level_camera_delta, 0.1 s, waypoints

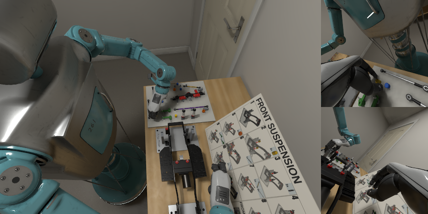R 151 596 121, 15 84 52, 24 -54 80, 12, tips 15 33 124, 21 60 125, 4 60 125. L -65 705 427, -1 100 0, 42 0 91, 11, tips 15 -28 125, 15 -65 125, 6 -44 74. Base. Camera 732, -5 83 55, 100 6 0

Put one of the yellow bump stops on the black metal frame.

R500500500500500499499t500500499i500500500m500500500 L500502500500500499499t500500500i500500500m500500500 B500500500
